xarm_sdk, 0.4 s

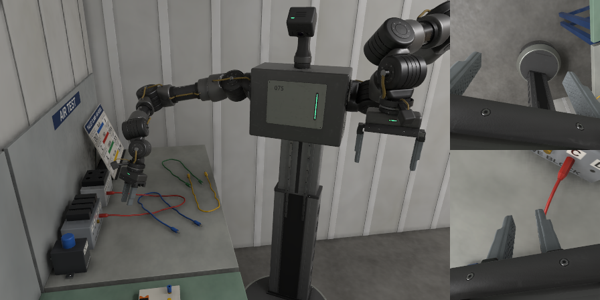R 458 -556 1018, 37 -13 -92, -33 -94 0, 28. L 555 304 1372, 0 0 -100, 0 -100 0, 110. Base. Camera 1400 246 1710, -85 -36 -38, -38 92 0
right.set_servo_cartesian([458.1, -555.9, 1018.1, 179.8, -23.1, -19.2])
right.set_gripper_position(218)
left.set_servo_cartesian([554.6, 304.5, 1371.9, 180.0, 0.1, 0.0])
left.set_gripper_position(850)
base.move(0.0, 0.0, 0.0)

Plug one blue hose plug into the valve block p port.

right.set_servo_cartesian([444.7, -512.7, 1019.3, 179.9, -23.0, -0.7])
left.set_servo_cartesian([554.8, 304.1, 1371.9, 180.0, 0.0, 0.0])
